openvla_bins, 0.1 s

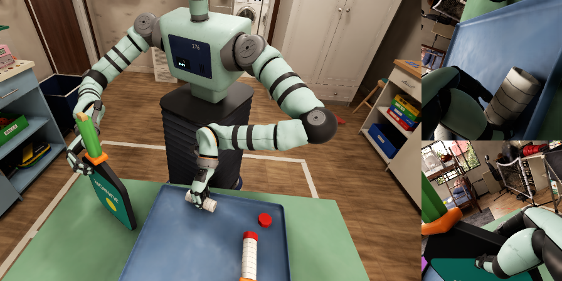R -297 66 561, 73 65 -22, -61 47 -64, 8, tips 13 28 104, 17 48 105, 3 49 106. L -23 191 685, 19 84 51, 46 -53 71, 19, tips 13 -16 105, 13 -58 106, 5 -36 62. Base. Camera 599, 5 -78 -62

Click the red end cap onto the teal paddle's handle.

128 128 128 128 128 128 0 128 128 128 128 128 128 128 128 128 128 127 127 128 128 128 9 128 126 127 128 130 127 128 128 128 128 128 128
